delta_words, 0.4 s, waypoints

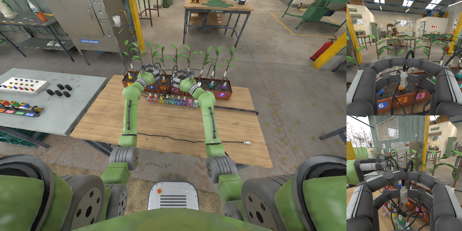R 15 417 587, -58 0 81, 81 0 58, 0, tips 22 -4 129, 18 7 133, -18 10 128, -18 -12 130. L -112 420 657, 40 0 92, 92 0 -40, 0, tips 17 8 129, 18 -5 129, -18 -12 128, -18 12 127. Base. Head 0 55. Camera 1518, 0 82 57, 100 0 0

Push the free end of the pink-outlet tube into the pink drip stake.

R left 1 open 1t496524478i500461457m500465469r500537465 L right 0t501478482i500533467m500533472r500467473 B513497470
